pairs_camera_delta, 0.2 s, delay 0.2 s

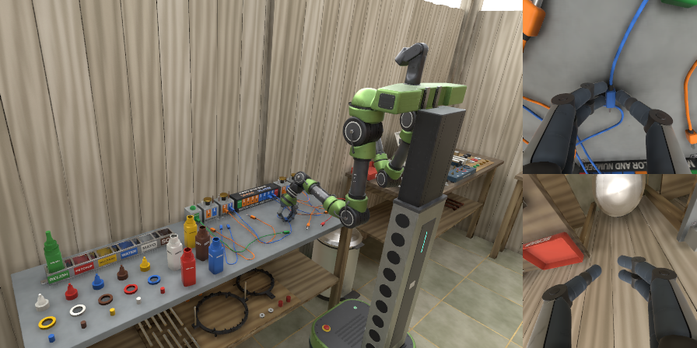R 671 -155 2153, -23 67 70, -89 15 -44, 23, tips 0 -21 146, 12 19 147, -12 19 147. L 136 238 1780, -4 89 46, -93 13 -34, 11, tips 0 16 146, 12 -12 147, -12 -12 148. Base. Camera 902, 5 -92 -38

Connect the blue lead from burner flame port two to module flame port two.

R: position x=+0 y=+0 z=+0 grip=+1 thumb thumb_x=+0 thumb_y=+0 thumb_z=+0 index index_x=+0 index_y=+1 index_z=+0 middle middle_x=+0 middle_y=+0 middle_z=+0 | L: position x=+1 y=+3 z=+1 rotation rx=+0.1 ry=+0.2 rz=-0.4 grip=-11 thumb thumb_x=+0 thumb_y=-27 thumb_z=-16 index index_x=+0 index_y=+21 index_z=-11 middle middle_x=+0 middle_y=+22 middle_z=-12 | base forward=+0 left=+0 turn_left=+0.0
